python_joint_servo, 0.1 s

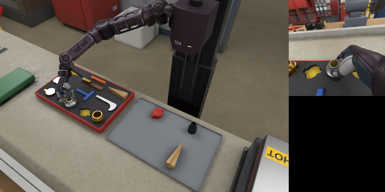R joints 51 60 -60 54 129 -41 -8, 581 -382 72, 15 69 -71, 97 -25 -5, 17, tips 13 19 104, 12 60 105, 5 38 53, -8 34 48, -18 34 43. Torso joints 740. Base. Camera 976 319 849, -58 -37 -73, -54 84 0
arm.servo_j([0.885, 1.040, -1.048, 0.935, 2.246, -0.713, -0.139])
arm.gripper.move(0.017)
arm.move_thumb(0.013, 0.019, 0.104)
arm.move_index(0.012, 0.060, 0.105)
arm.move_middle(0.005, 0.038, 0.053)
arm.move_ring(-0.008, 0.034, 0.048)
arm.move_little(-0.018, 0.034, 0.043)
torso.move(0.740)
base.move(0.000, 0.000, 0.000)

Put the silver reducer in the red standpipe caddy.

arm.servo_j([0.843, 1.052, -1.032, 0.963, 2.297, -0.666, -0.203])
arm.gripper.move(0.002)
arm.move_thumb(0.014, 0.032, 0.102)
arm.move_index(0.014, 0.048, 0.103)
arm.move_ring(-0.008, 0.035, 0.047)
